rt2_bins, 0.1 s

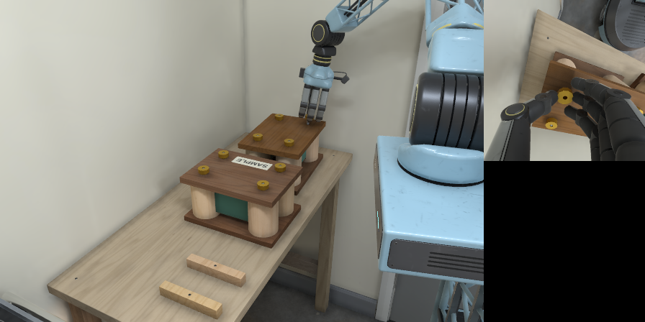R 365 -649 192, 15 4 -99, -8 100 3, 24, tips 0 -23 176, 30 20 176, 0 24 179, -30 11 176. Base. Camera 245 782 754, 23 -86 -47, -97 -24 -3

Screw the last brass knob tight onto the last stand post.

0 130 128 131 128 128 128 240 128 128 128 128 128 128 128 128 128 128 128 128 128 128 128
